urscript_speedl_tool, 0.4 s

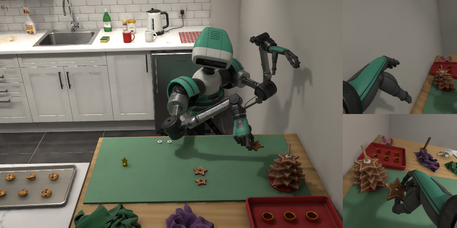R 331 952 1391, 41 91 -11, -28 1 -96, 26, tips 17 18 107, 16 74 108, 6 45 63, -10 43 56, -22 41 51. L 516 702 1674, 9 77 -63, -64 53 56, 96, tips 15 12 123, 21 -106 124, 4 -106 125, -12 -107 122, -28 -104 102. Base. Camera 1093, -1 49 87, 100 3 0

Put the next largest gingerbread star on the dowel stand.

speedl(in_tool([0.219, 0.093, -0.096, -0.15, -0.01, 0.31]), a=5) # right
rq_move(225) # right
set_thumb([0.001, 0.009, -0.003]) # right
set_index([0.001, -0.008, -0.003]) # right
set_middle([0.000, 0.000, 0.000]) # right
set_ring([0.000, 0.000, 0.000]) # right
set_little([0.000, 0.000, 0.000]) # right
speedl(in_tool([0.000, 0.000, 0.000, 0.00, 0.00, 0.00]), a=5) # left
rq_move(0) # left
set_thumb([0.000, 0.000, 0.000]) # left
set_index([0.000, 0.000, 0.000]) # left
set_middle([0.000, 0.000, 0.000]) # left
set_ring([0.000, 0.000, 0.000]) # left
set_little([0.000, 0.000, 0.000]) # left
set_base([0.000, 0.000, 0.000])
